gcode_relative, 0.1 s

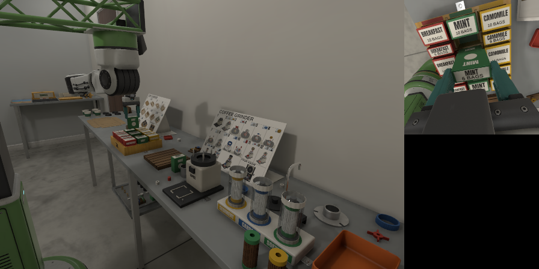R 547 509 186, 0 -1 -100, 100 -5 0, 65. Base. Camera 75 -808 483, 59 75 -30, 79 -62 1

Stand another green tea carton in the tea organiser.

G91 G1 X-1.2 Y5.0 Z-3.0 A0.0 B0.1 C0.5 S62.2
